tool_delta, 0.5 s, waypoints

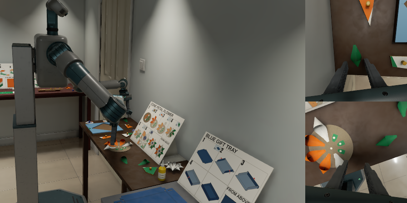R -197 685 1610, -5 100 -7, 0 -7 -100, 47. L -190 699 2246, 8 100 5, -81 9 -58, 47. Camera 758, 2 25 97, 100 -7 0

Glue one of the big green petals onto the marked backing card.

R560574507502512604500 L500500500500500500500
